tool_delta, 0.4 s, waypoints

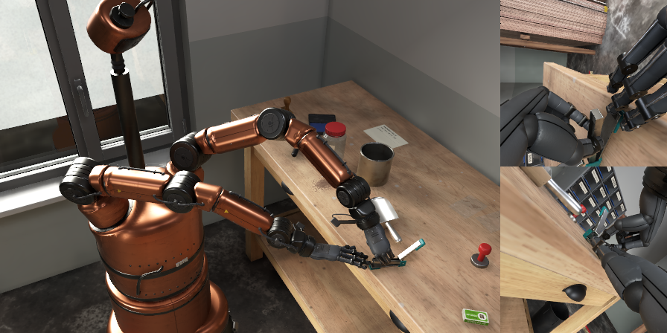R 265 1085 916, 49 86 -10, 82 -50 -28, 25, tips 47 87 63, 23 120 81, 3 130 85, -15 121 82. L 368 1016 882, 46 88 9, -16 -1 99, 3, tips 13 -27 104, 14 -48 105, 5 -37 58, -8 -34 51. Camera 1922, 0 61 79, 100 0 0

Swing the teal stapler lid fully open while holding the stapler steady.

R496470474500500500499t500500500i500500500m500500501r500500500 L500497500498500497497t501490497i502511496m500500497r500500498
